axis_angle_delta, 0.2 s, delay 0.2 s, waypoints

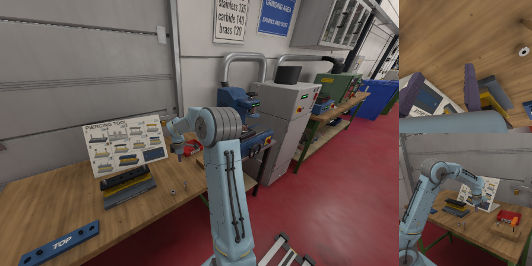R 549 -95 114, 1 -1 -100, -93 37 -1, 66. Base. Camera 16 134 585, 73 -49 -48, -56 -83 0

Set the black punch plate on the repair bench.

position: 0.8 9.9 0.6; rotation: 0.01 0.04 1.00 8.0
base: 0.0 0.0 0.0
